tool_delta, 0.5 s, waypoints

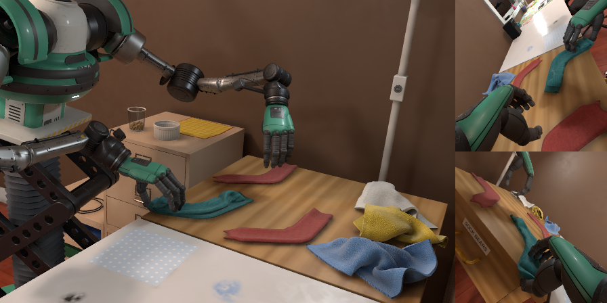R -115 485 989, 32 95 -4, 94 -32 -12, 48, tips 15 18 124, 21 80 125, 4 83 125, -12 79 122, -28 81 109. L 131 408 1139, 1 100 0, 1 0 100, 42, tips 15 -18 124, 21 -75 125, 4 -75 126, -13 -76 122, -27 -78 109. Base. Camera 670, 2 33 94, 100 -7 0

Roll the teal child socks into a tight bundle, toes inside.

R500495498494500500495t500498500i500493500m500491500r500494500l500494500 L500500500500500500501t500500500i500499500m500500500r500499500l500499500 B500500500
